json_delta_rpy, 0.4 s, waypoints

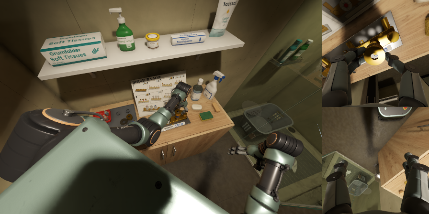R 461 -258 1013, 0 0 -100, 0 100 0, 126, tips 0 -75 146, 12 74 147, -12 74 147. L 575 177 956, 0 0 -100, 29 -96 0, 39, tips 0 28 145, 12 -29 147, -12 -28 147. Base. Head 32 54. Camera 116 38 1661, 50 31 -81, 53 -85 0

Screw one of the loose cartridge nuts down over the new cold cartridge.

{"right": {"position": {"x": 0.1, "y": 0.5, "z": 0.1}}, "left": {"position": {"x": 0.0, "y": 0.0, "z": -32.0}, "rotation": {"roll": 0.0, "pitch": 0.2, "yaw": 0.0}, "grip": 0.19, "thumb": {"thumb_x": 0.0, "thumb_y": -20.1, "thumb_z": -6.8}, "index": {"index_x": 0.0, "index_y": 17.6, "index_z": -4.4}, "middle": {"middle_x": 0.0, "middle_y": 16.5, "middle_z": -4.2}}, "base": {"forward": 0.1, "left": 0.0, "turn_left": 0.0}, "head": {"pan": -0.2, "tilt": 0.0}}
